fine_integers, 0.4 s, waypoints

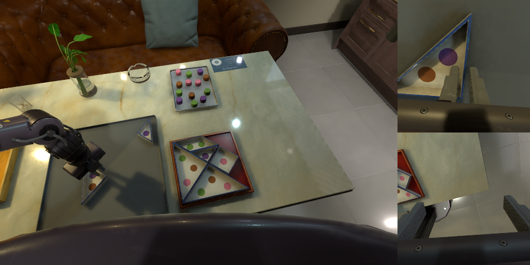R 457 -437 485, 1 0 -100, 0 -100 0, 110. L 372 355 30, 0 -1 -100, 83 -55 0, 14. Base. Camera 123 -1 696, 52 -1 -86, -2 -100 0
45675,-43698,48461,31387,27,82,11000,37151,35468,2993,27617,14840,-28,1358,0,0,0

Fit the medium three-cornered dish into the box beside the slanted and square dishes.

45674,-43702,48465,31381,28,85,11000,37144,35458,2997,27613,14836,-31,0,-9,9,3
